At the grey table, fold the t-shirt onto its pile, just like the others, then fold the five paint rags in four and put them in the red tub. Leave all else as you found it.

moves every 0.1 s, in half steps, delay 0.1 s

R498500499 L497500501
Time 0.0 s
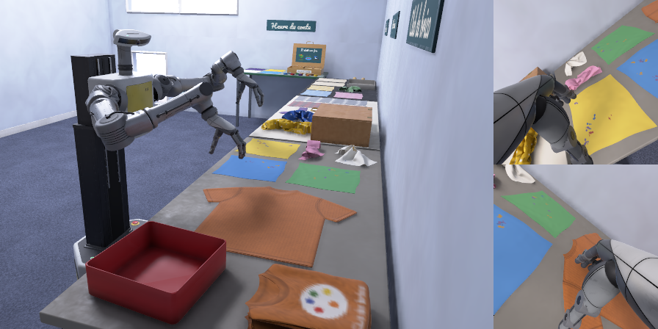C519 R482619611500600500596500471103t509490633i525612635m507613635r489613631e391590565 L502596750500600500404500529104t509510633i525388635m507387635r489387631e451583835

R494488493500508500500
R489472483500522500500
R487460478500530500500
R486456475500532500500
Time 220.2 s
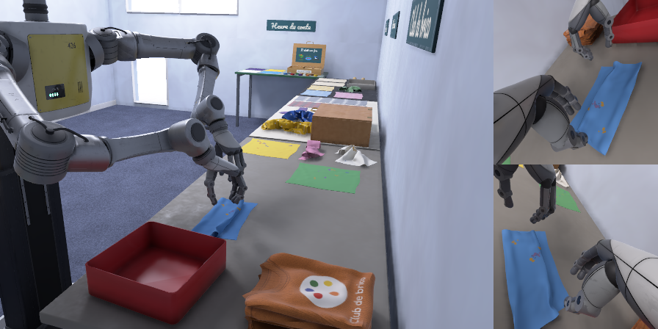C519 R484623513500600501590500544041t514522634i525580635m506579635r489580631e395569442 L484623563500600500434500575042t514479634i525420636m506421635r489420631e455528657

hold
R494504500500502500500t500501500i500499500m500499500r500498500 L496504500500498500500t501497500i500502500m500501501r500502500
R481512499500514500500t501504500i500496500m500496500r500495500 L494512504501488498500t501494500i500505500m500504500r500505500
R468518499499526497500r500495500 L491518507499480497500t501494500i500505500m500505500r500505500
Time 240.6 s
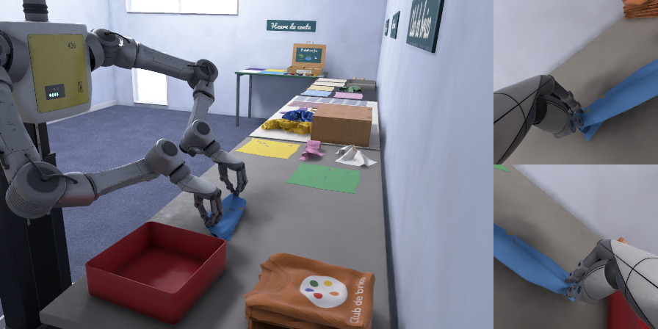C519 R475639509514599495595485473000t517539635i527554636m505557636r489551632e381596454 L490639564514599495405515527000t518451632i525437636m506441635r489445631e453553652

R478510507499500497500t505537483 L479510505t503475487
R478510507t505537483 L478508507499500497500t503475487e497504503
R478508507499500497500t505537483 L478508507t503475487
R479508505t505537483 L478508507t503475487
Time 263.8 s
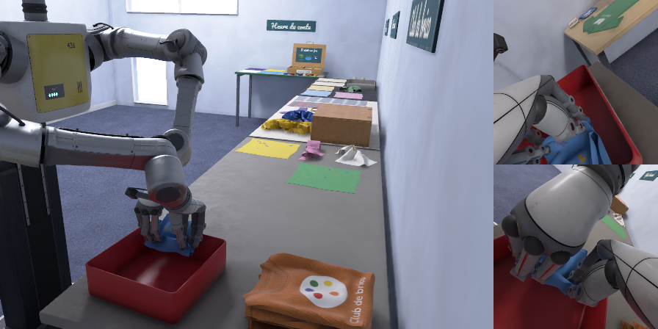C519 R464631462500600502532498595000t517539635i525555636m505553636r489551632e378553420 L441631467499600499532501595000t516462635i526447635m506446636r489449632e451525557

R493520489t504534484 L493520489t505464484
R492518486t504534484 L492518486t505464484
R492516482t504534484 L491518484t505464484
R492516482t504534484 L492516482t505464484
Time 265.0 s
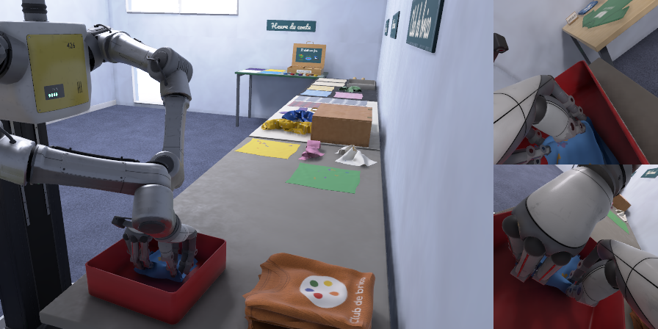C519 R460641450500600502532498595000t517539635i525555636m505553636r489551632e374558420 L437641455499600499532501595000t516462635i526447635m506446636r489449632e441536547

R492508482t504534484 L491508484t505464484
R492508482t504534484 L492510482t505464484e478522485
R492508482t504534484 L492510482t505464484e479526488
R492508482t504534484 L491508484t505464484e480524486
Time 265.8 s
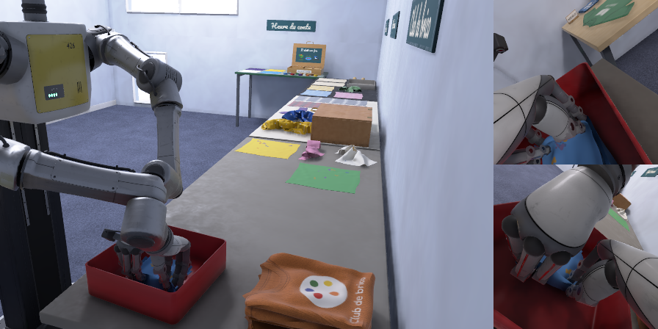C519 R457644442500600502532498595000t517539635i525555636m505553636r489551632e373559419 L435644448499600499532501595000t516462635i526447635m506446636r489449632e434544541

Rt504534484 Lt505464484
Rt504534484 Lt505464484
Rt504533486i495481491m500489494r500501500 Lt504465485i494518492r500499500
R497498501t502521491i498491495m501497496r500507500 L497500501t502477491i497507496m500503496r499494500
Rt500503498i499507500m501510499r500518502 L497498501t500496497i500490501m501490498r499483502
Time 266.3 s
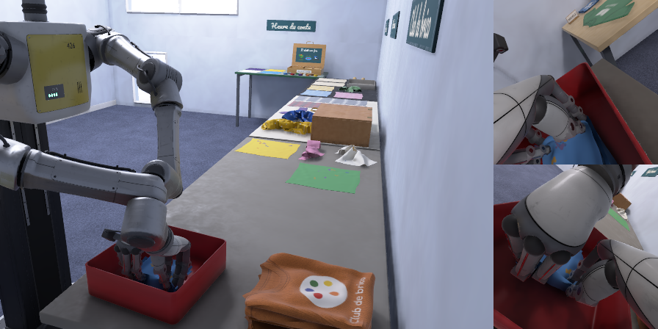C519 R457644442500600502532498595000t517539635i525554636m504553636r489551632e373559419 L435644448499600499532501595000t516462635i526448635m506446636r489448632e434544541

R497498501t499492500i500514501m502518502r500517500 Lt499507499i500485501m500484499r500483500e498508499
Rt498488501i499517501m501514500 L497498501t498510500i500484500m500486500r500488500
R498498499i499511499m501509499r500505499 L499498502i499489499r500495499
Rt499496500i499503498m501502498 L499496502i499496499r500498499
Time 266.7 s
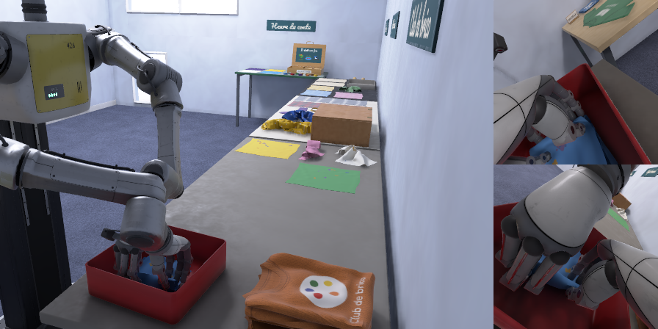C519 R457644442500600502532498595022t515532634i525571637m506570636r489569631e373559419 L434644447499600499532501595021t516468634i525431636m506430635r488430632e434544542

R497498501i500499499 Lt500501500e499508502
R497496501t500501500m500499500 L497496501m500501500
R499490502 L499492502
R499484502 L497486503
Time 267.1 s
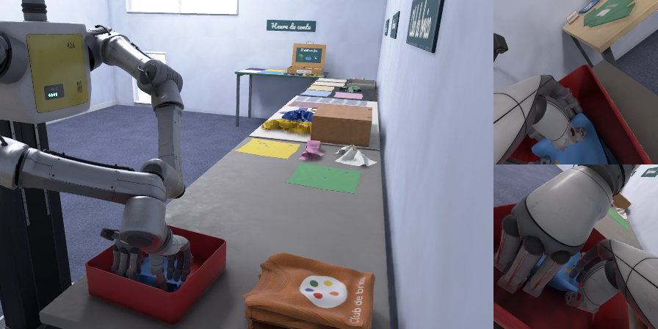C519 R457643441500600502532498595024t515530634i525571635m507571635r489571632e372558419 L434643447500600499532501595024t515470634i524429635m506429635r488429631e435544542

R497484501 L499484504e506494502
R497484501 L499482502e505498504
R499484502 L497484501
R499482502 L499484502
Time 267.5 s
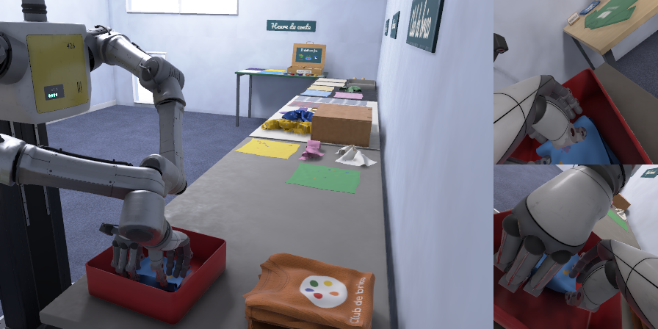C519 R457639441500600502532498595024t515531634i525571635m506571635r489571632e371556418 L434639446500600499532501595024t515470634i524429635m506430635r488429631e436542543

R497484501 L497486503
R497486501 L497486503
hold
hold
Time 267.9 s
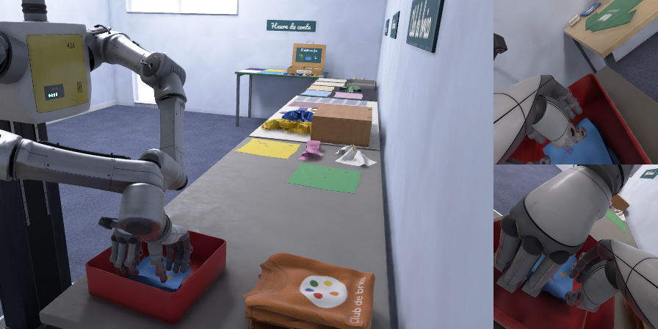C519 R457636441500600502532498595024t515531634i525571635m506571635r489571632e371555417 L434636446500600499532501595024t515470634i524429635m506430635r488429631e437540543

R499500502 L499500504
hold
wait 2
R500498506 L499500504
L498500506
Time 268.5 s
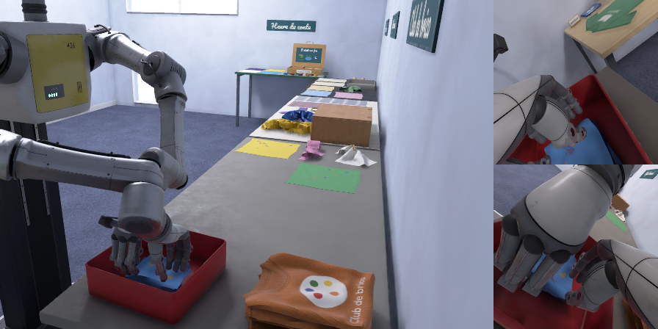C519 R457636441500600502532498595024t515531634i525571635m506571635r489571632e371555417 L434636446499600499532501595024t515470634i524429635m506430635r488429631e437539543

hold
L499500504
hold
Le498510499
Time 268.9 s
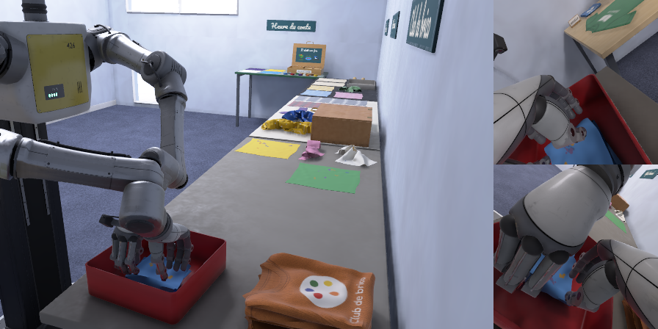C519 R457636442500600502532498595024t515531634i525571635m506571635r489571632e371554417 L434636447499600499532501595024t515470634i524429635m506430635r488429631e437539543

R499488502 L498486506
R499468502 L502468507e511478506
R497454503 L502456507e514472509
R497452503 L499454508e514472509
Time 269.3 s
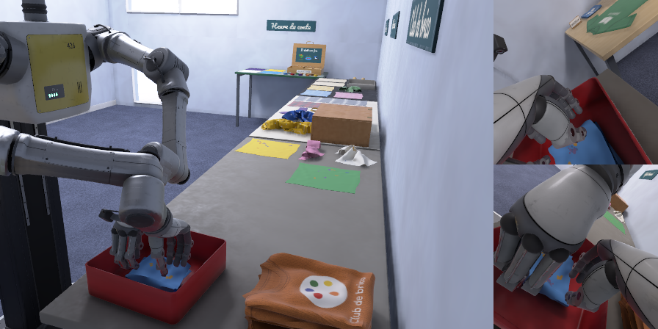C519 R457630441500600502532498595024t515531634i525571635m506571635r489571632e370551415 L434630447500600499532501595024t515470634i524429635m506430635r488429631e440535545

R499454502 L499452508e512466509
R499454502 L501454509e512470509
R500462504500510500500 L509462521500496500500
R502470505500522500500 L519472541502490501500
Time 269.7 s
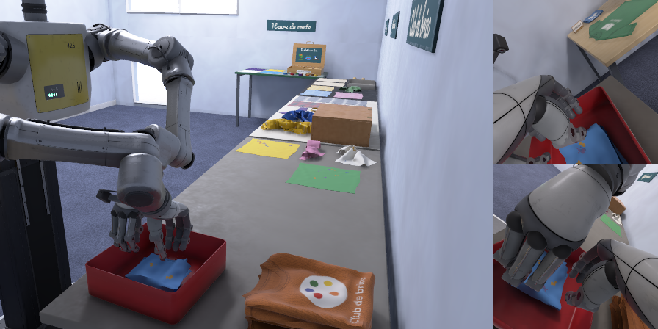C519 R457621442501600502534498594024t515531634i525571635m506571635r489571632e368546413 L435621449500600499531501595024t515470634i524429635m506430635r488429631e443527548

R502476507500528500500 L524474554502486501500
R502476507500530500500e481476488 L525476559500484500500
R502476507500532500500e483474489 L526478557500484500500
R504476506500532500500e488474491 L526478557502484501500
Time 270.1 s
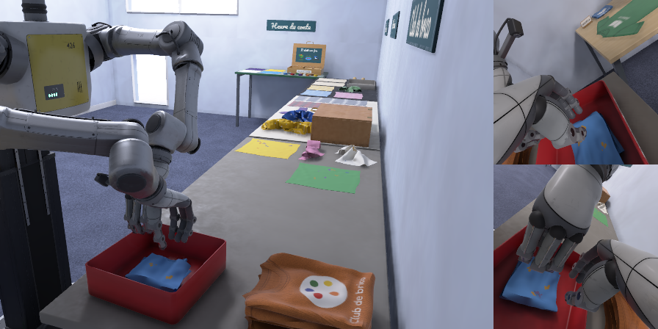C519 R458616442500600501552499586024t515531634i525571635m506571635r489571632e364542411 L440616459500600499521501598024t515470634i524429635m506430635r488429631e449519555

R502478507500532500500 L526478557502484501500
R502480507498530499500 L526478557502486501500
R502478505498530499500 L526478557502486501500
R503478508500530500500 L526478557502486501500
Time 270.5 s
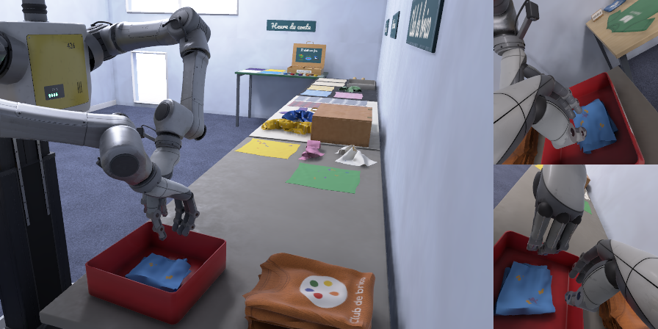C519 R459611443500600501570500571024t515531634i525571635m506571635r489571632e360537409 L446611471500600499510501600024t515470634i524429635m506430635r488429631e453509564

R502478507500532500500 L526478557500484500500
R502478507500530500500 L524478554500484500500
R500484504498522499500 L517486541502490501500
R500492504
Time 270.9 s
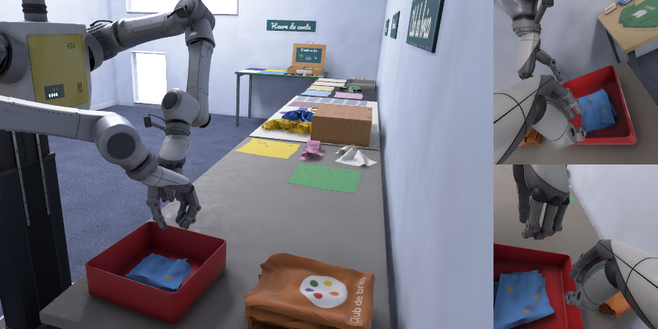C519 R460606444500600500585500553024t515531634i525571635m506571635r489571632e357533407 L451606483500600499498500600024t515470634i524429635m506430635r488429631e456499574

hold
L500500500
hold
hold
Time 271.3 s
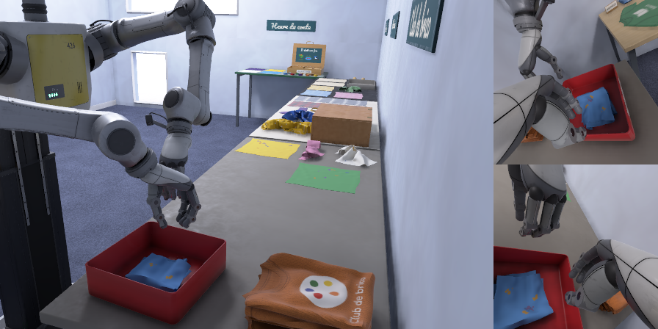C519 R460606444500600500585500552024t515531634i525571635m506571635r489571632e357533407 L452606483500600500498500600024t515470634i524429635m506430635r488429631e456499574

R498500506
hold
hold
R499500504
B500502500
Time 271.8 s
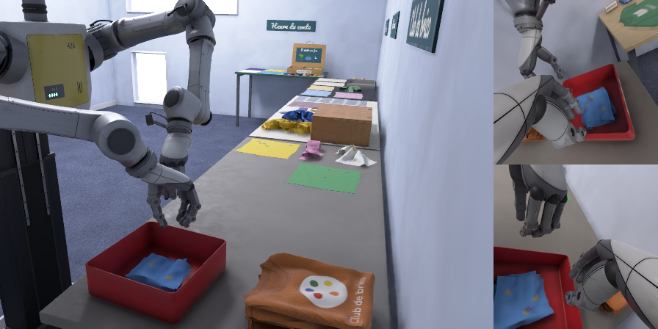C519 R460606444500600500585500552024t515531634i525571635m506571635r489571632e357533407 L452606483500600500498500600024t515470634i524429635m506430635r488429631e456499574

B501508500
R499500504500500500500 B502516500
B502523500
B503530501
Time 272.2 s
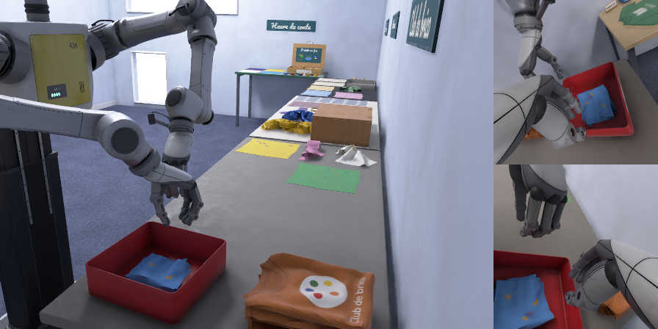C519 R462606449500600500585500552024t515531634i525571635m506571635r489571632e360533413 L454606489500600500498500600024t515470634i524429635m506430635r488429631e459499580

B504537501
B505543501
B505549501
B506554501
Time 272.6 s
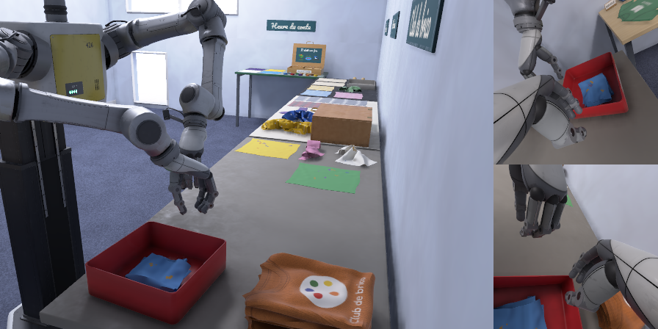C519 R470606466500600500585500553024t515531634i525571635m506571635r489571632e368533430 L462606506500600500497500600024t515470634i524429635m506430635r488429631e466499597

B506559501
B506563501
B507567501
B508570501
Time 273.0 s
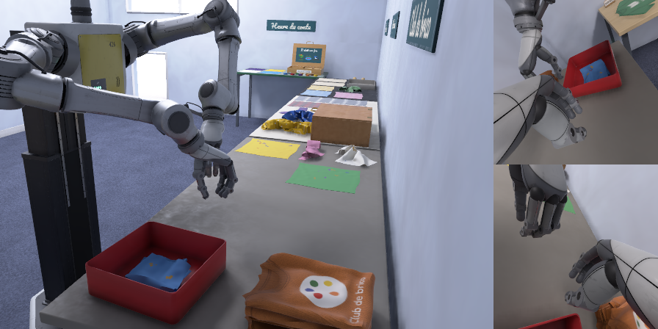C519 R480606488500600500585500553024t515531634i525571635m506571635r489571632e376533447 L472606527500600500497500600024t515470634i524429635m506430635r488429631e474499615

B508571501
B507572502
B507573502
B507572501
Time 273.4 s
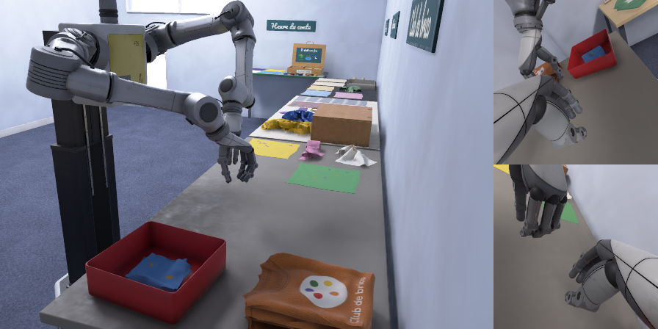C519 R495606520500600500585500553024t515531634i525571635m506571635r489571632e393533483 L487606559500600500497500600024t515470634i524429635m506430635r488429631e490499650

L497500503 B508570501
B507569501
B507566501
B507562501
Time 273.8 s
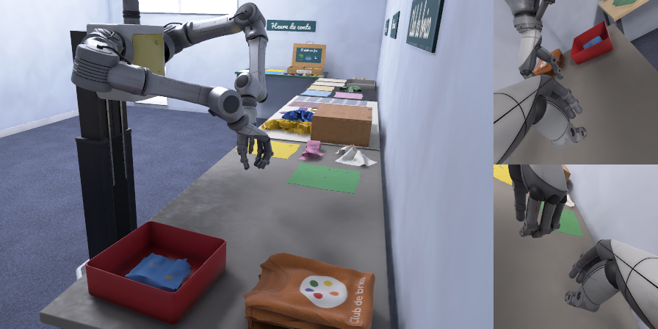C519 R508606548500600500585500553024t515531634i525571635m506571635r489571632e405533510 L499606587500600500497500600024t515470634i524429635m506430635r488429631e502499678

B506558502
B505553501
B505548501
B505542501
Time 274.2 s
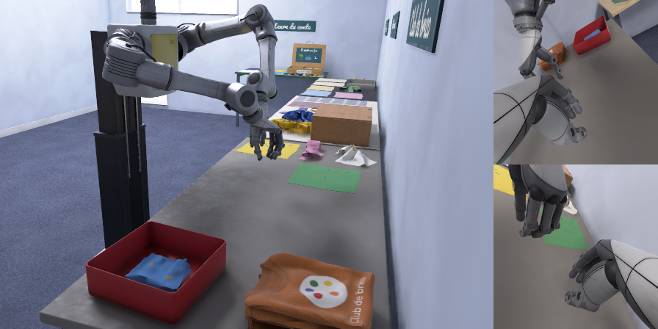C519 R518606570500600500584500554024t515531634i525571635m506571635r489571632e415533531 L509606609500600500496500600024t515470634i524429635m506430635r488429631e512499699

B504535501
B503528500
B502522500
B501514500
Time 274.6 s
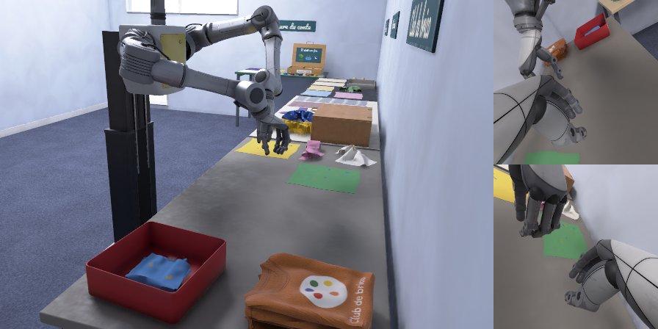C519 R523606582500600500584500554024t515531634i525571635m506571635r489571632e421533543 L515606621500600500496500600024t515470634i524429635m506430635r488429631e517499711

B500506500
hold
hold
hold
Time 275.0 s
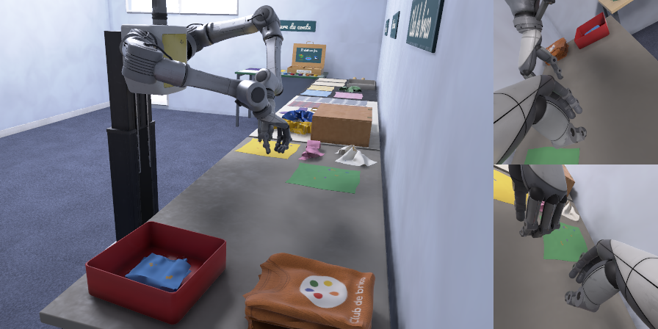C519 R523606583500600500584500554024t515531634i525571635m506571635r489571632e422533544 L515606622500600500496500600024t515470634i524429635m506430635r488429631e518499713

hold
hold
hold
hold
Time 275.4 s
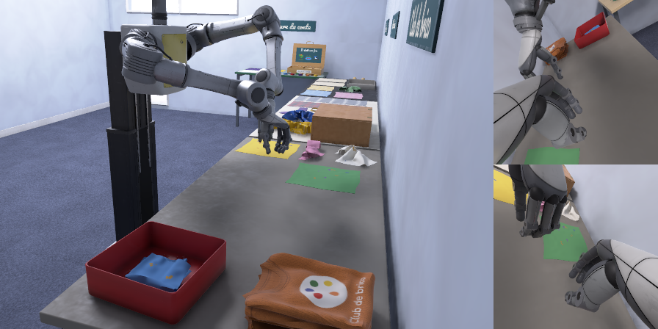C519 R524606583500600500584500554024t515531634i525571635m506571635r489571632e422533544 L515606622500600500496500600024t515470634i524429635m506430635r488429631e518499713

hold
R515508512500508500500t499497500i500503500m500503500r500503500 L526508516500488500500t499504500i500496500m500496500r500496500
R533516521500518500500t499493500i500506500m500507500r500507500 L553518531500476500500t499507500i500493500m500492500r500492500
R539522526500522500500t498491500i500509500m500509500r500509500 L564522539498470499500t498509500i500490500m500490500r500490500
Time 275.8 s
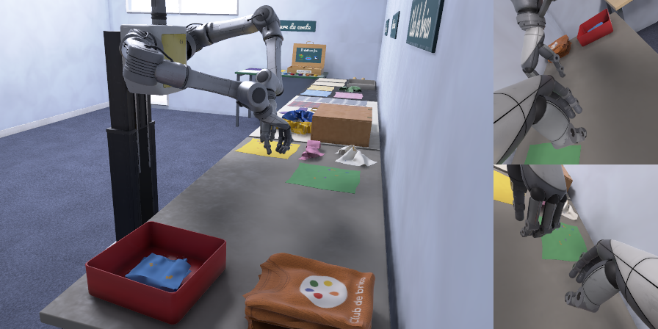C519 R526607584500600501586500550027t515529634i525573635m506573635r489573632e423534545 L519607624500600500490500600029t515472634i524427635m506427635r488426631e518499714

R539522526498522499500t499492500i500508500m500508500r500508500 L565522537498470499500
R538520523499522497500 L561520536500470500500
R536520522499522497500 L559520535501470498500
R535522522499522497500 L559520535501470498500t500501500
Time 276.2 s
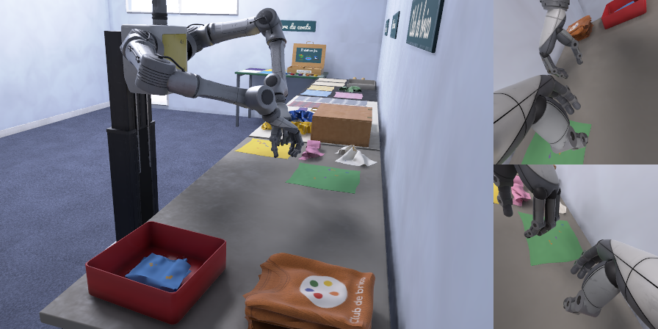C519 R536612589500600500594500534045t514520634i525582635m506582635r488582632e431543549 L534612632499600500466500594045t514479634i524418635m506419635r488418631e521501719

R538522523499522497500 L562520534501470498500
R540520524498522499500 L563520537501470498500
R538522525498522499500 L563520537499470497500
R536522524499522497500 L561522536498472499500
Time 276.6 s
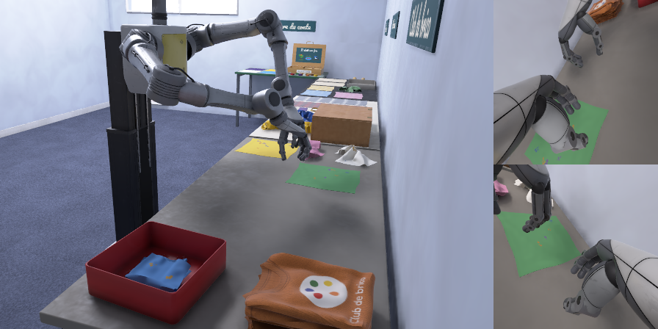C519 R544616594500600500598500518046t513520634i525582635m506582635r488583632e439551554 L548616640500600500445500584045t514480634i524418635m506419635r488418631e522503721

R536522522499522497500 L560520533500472500500
R538520523500522500500 L562520534501470498500
R538520523498520499500 L560520533499470497500
R538520523499520497500 L561520536499470497500e506524507
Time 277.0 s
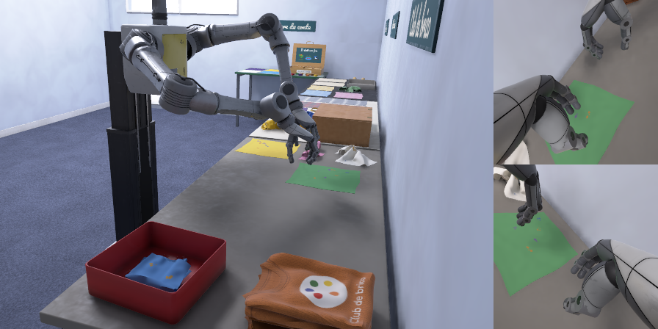C519 R553621598500600500600500502046t513520634i525582635m506582635r488583632e446558562 L562621647500600499429500570045t514480634i524418635m506419635r488418631e523507722

R538520523499522497500 L561520536501470498500e507530509
R536520522498522499500 L561520536501470498500e507532509
R538520525498522499500 L562520534501472498500e506534507
R538520523498522499500 L562520534501472498500e505538508
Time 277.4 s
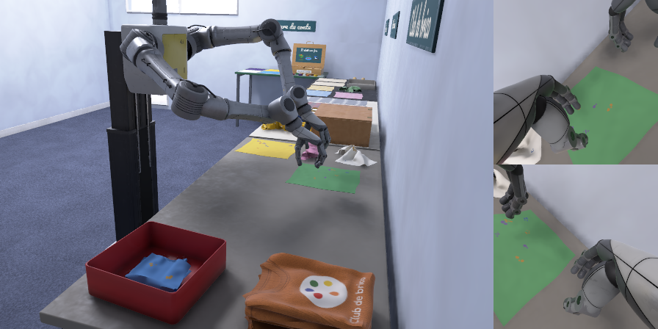C519 R560624602500600500599500488046t513520634i525582635m506582635r488583632e452563568 L574624653500600499416500555045t514480634i524418635m506419635r488418631e524511724

R536522522499522497500 L560522533499470497500e504542506
R536520522499520497500 L561520536500470496500e504544506
R535518522498520499500 L556518532501472498500e503546503
R520512514498512499500 L535512522501482498500
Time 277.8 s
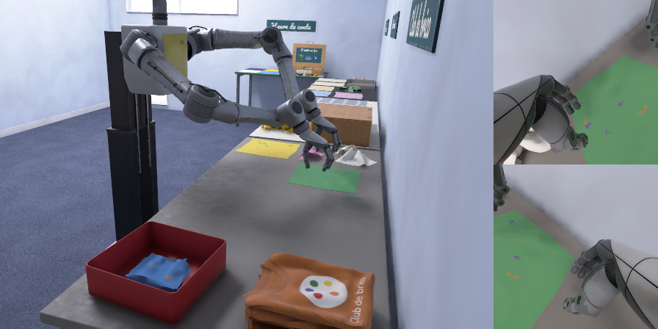C519 R569629607501600500596499471046t513520634i525582635m506582635r488583632e462568581 L589629661500600499406500533045t514480634i524418635m506419635r488418631e525522727

R506504507
hold
hold
hold
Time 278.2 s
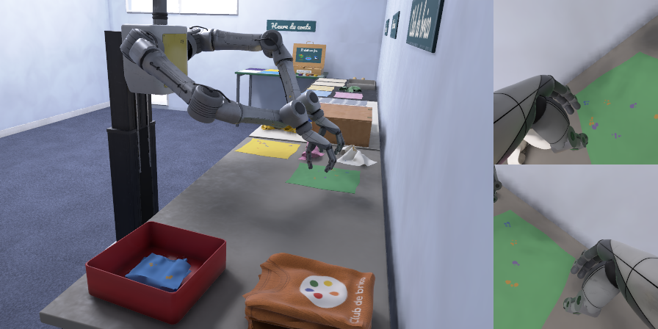C519 R570629608501600499595499469046t513520634i525582635m506582635r488583632e463568583 L590629662501600500405501531045t514480634i524418635m506419635r488418631e526523728

hold
R500502500 L499502502
R499502497
L497502501
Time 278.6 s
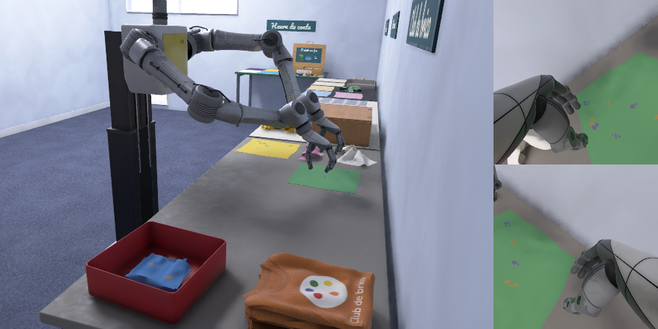C519 R571630608501600499595499470046t513520634i525582635m506582635r488583632e463568583 L590630662501600500405501531045t514480634i524418635m506419635r488418631e526523727

hold
hold
hold
R503526503500502500500 L503526510500502500500e502538507
R508552507500504500500 L507552515500504500500e502574522
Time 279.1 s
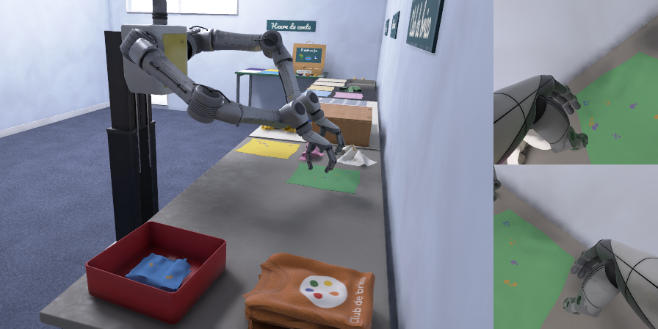C519 R571630607501600499595499470046t513520634i525582635m506582635r488583632e463568583 L590630662501600500405501531045t514480634i524418635m506419635r488418631e526524727

R509564510500504500500 L511566521500504500500e500590523
R510560508500504500500 L513562522e495584519
R505542504 L508542514498502499500
R497526503 L498526506
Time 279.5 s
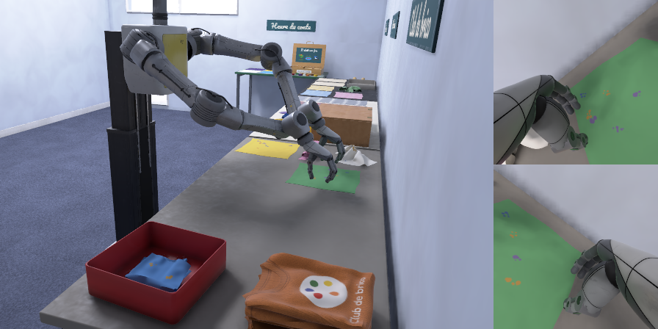C519 R573642609500600500594500467046t513520634i525582635m506582635r488583632e465573590 L593642665501600500406501533045t514480634i524418635m506419635r488418631e525539733

R496518500 L496516500
R497518501 L496518500
R497518501 L497518501
R497516501 L497516501
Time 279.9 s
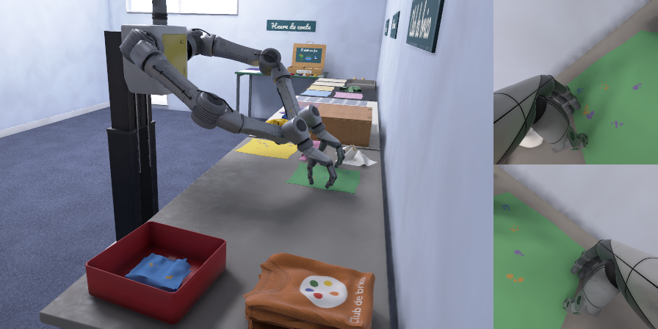C519 R573646609501600500594499467046t513520634i525582635m506582635r488583632e465576593 L593646666501600499406501534045t514480634i524418635m506419635r488418631e524545733

L496510500
hold
hold
Rt500503500i500499500m500499500r500498500 Lt500499500i500501500m500501500r500502500
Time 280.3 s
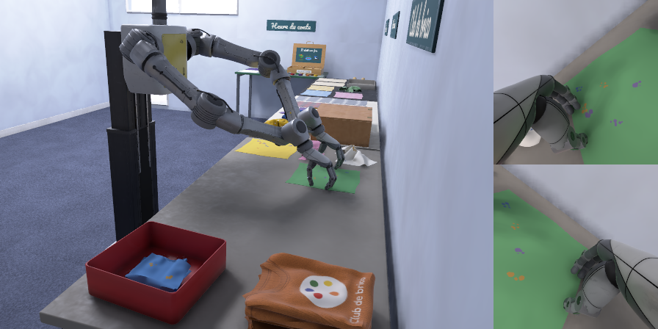C519 R573647609500600499594499467046t514520634i525582635m506582635r488583632e465576594 L593648666501600499406501534045t514480634i524418635m506419635r488418631e524546732

Rt501506500i500496500m500496500r500495500 Lt501496500i500504500m500504500r500505500
R500508500r500495500
Ri500496500m500496500r500494500 L500508500i500504500m500504500r500505500
Rt501505500i500496500m500496500r500494500 Lt501496500i500504500m500504500r500505500
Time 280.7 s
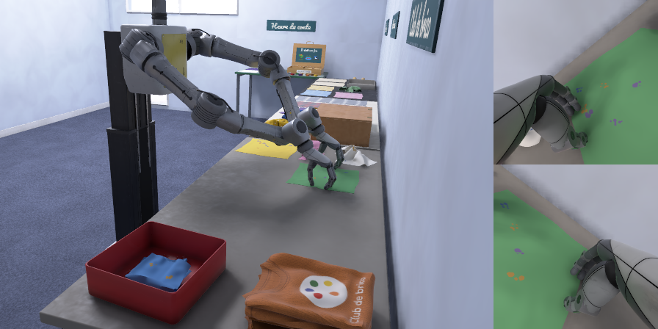C519 R573647609500600500594500467039t514523634i525578635m506578635r489578632e465576594 L593648666501600499406501534039t514478634i524422635m506422635r488423631e524546732

Rt501505500i500496500m500496500r500494500 Li500504500m500504500r500505500
Ri500496500m500496500r500494500 Li500504500m500504500r500505500
Rt501505500i500496500m500496500r500494500 Lt501496500i500504500m500504500r500505500
Rt501505500i500496500m500496500r500494500 Li500504500m500504500r500505500
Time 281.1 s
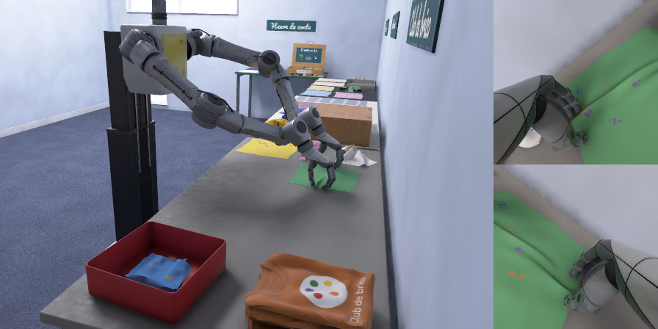C519 R573647609500600500594500467031t514526634i525573635m506573635r489569632e465576594 L593648665501600499406501534032t514476634i524427635m506428635r488430631e524547732

Rt501506500i500496500m500496500r500494500 Lt501496500i500504500m500504500r500505500
Rt501506500i500496500m500496500r500494500 L497508503t501496500i500504500m500504500r500505500
Rt501506500i500495500m500496500r500494500 Lt501496500i500504500m500504500r500505500
Rt501506500i500495500m500496500r500494500 Lt501496500i500504500m500504500r500505500
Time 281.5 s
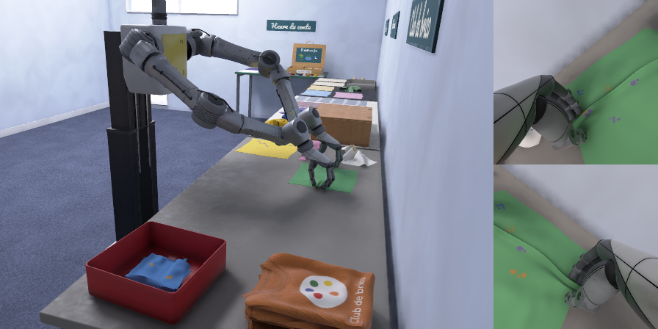C519 R573647609500600500594500467021t515530635i525567635m506568635r489561632e465576594 L593648666501600499406501534023t515472634i524432635m506433635r489436631e524547732

Rt501506500i500495500m500496500r500494500 Lt501496500i500504500m500504500r500505500
Rt501507500i500495500m500496500r500494499 Lt501495500i500504500m500504500r500505500
Rt501507500i500495500m500495500r500494499 Lt501495500i500504500m500504500r500505500
Rt501507500i500495500m500495500 Lt501495500i500504500m500504500r500505500
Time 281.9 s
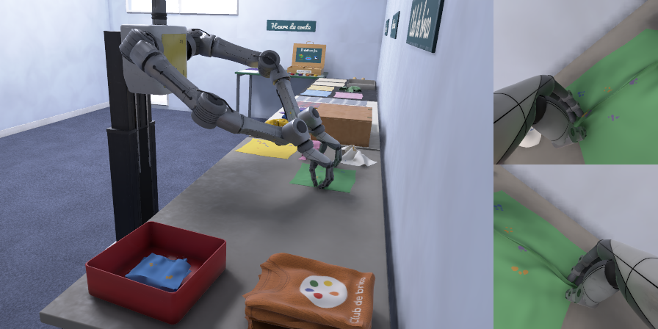C519 R573647609500600500594499467010t516536635i525562636m506563635r489554631e465576594 L593648666501600499406501534015t515469634i524437635m506438635r489442631e524547732

Rt501507499i500494500m500495500r500498500 Lt501496500i500504500m500504500r500505500
Rt501507500i500494500m500495500 Lt501496500i500505500m500504500r500504500
Rt500502499i500494499m500494499 Lt501495500i500505500m500504500
Ri500494498m500493499 L497508501i500505500m500504500
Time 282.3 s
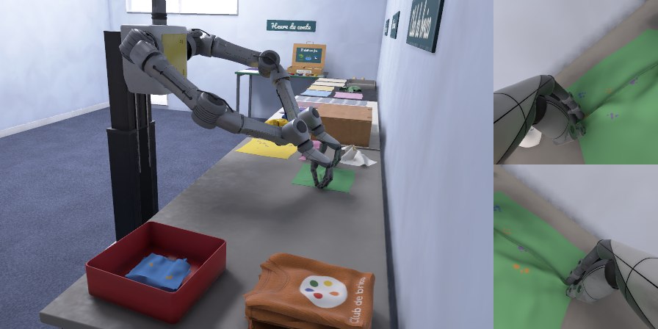C519 R573647609501600499594499467002t517539636i526556636m507559636r489551631e465576594 L593647666501600499406501534005t516464634i525443636m506443635r489448631e524547732

Rm500493499 Lt501495500i500505499m500505500
Rt501510498i498496499m500498499 Lt501494500i500505499m500505500
Rt503523493i496490497m499496497 Lt501491498i499504499m500502499
Rt504534486i495484493m499492495 Lt502478493i497511496m499506497
